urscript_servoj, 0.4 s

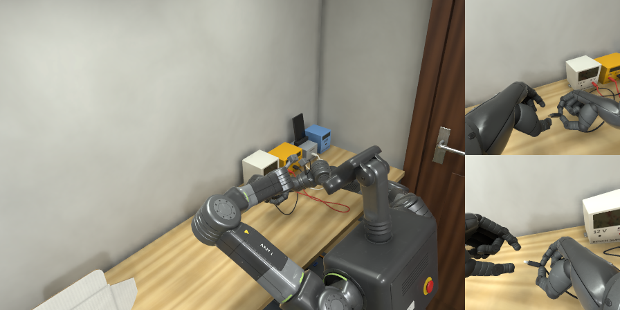R joints 57 50 -36 121 65 -54 80, 526 -95 101, 3 85 -53, 100 -6 -4, 0, tips 17 36 107, 19 52 108, 7 45 63, -10 43 56, -22 42 51. L joints 138 18 -106 111 70 -63 117, 514 -62 165, 17 -38 -91, -98 -13 -13, 14, tips 15 -26 125, 15 -68 126, 6 -43 74, -10 -40 66, -21 -39 60. Torso joints 159. Base. Camera -257 757 1012, 64 -57 -52, -70 -71 -7
servoj([0.9955, 0.8773, -0.6298, 2.1032, 1.1378, -0.9392, 1.3933]) # right
rq_move(255) # right
set_thumb([0.017, 0.036, 0.107]) # right
set_index([0.019, 0.052, 0.108]) # right
set_middle([0.007, 0.045, 0.063]) # right
set_ring([-0.010, 0.043, 0.056]) # right
set_little([-0.022, 0.042, 0.051]) # right
servoj([2.4029, 0.3093, -1.8545, 1.9348, 1.2178, -1.1022, 2.0501]) # left
rq_move(217) # left
set_thumb([0.015, -0.026, 0.125]) # left
set_index([0.015, -0.068, 0.126]) # left
set_middle([0.006, -0.043, 0.074]) # left
set_ring([-0.010, -0.040, 0.066]) # left
set_little([-0.021, -0.039, 0.060]) # left
set_torso([0.159])
set_base([0.000, 0.000, 0.0000])

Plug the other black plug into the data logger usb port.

set_thumb([0.018, 0.045, 0.103]) # right
set_index([0.020, 0.045, 0.104]) # right
set_middle([0.007, 0.045, 0.062]) # right
servoj([2.3496, 0.3478, -1.8957, 2.0349, 0.9248, -1.0376, 2.1191]) # left
set_thumb([0.015, -0.027, 0.124]) # left
set_middle([0.006, -0.044, 0.074]) # left
set_little([-0.021, -0.040, 0.059]) # left
set_base([0.000, 0.000, 0.0006])
